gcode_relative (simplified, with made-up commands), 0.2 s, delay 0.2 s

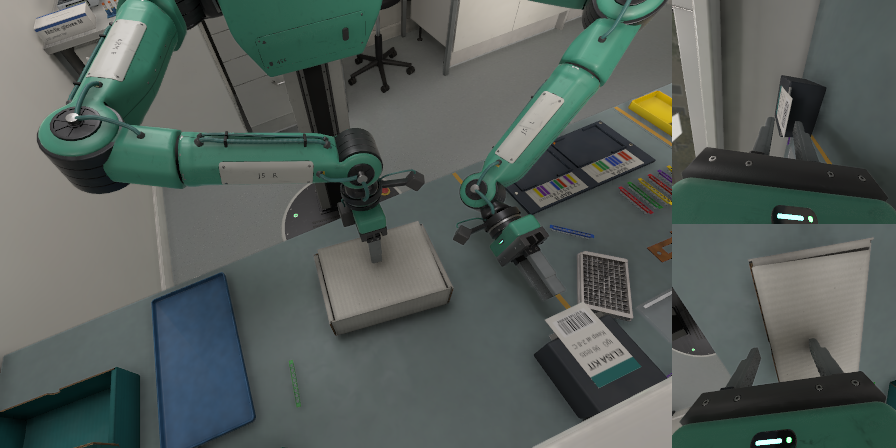R 538 1 97, 11 1 -99, 99 2 11, 72. L 721 266 89, 97 14 -18, -18 -3 -98, 28. Base. Camera 898 -64 689, -58 1 -81, 22 96 -14

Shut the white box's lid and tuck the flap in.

T1 G91 G1 X-0.6 Y-0.7 Z-6.4 A-0.1 B0.6 C0.0 S71.9
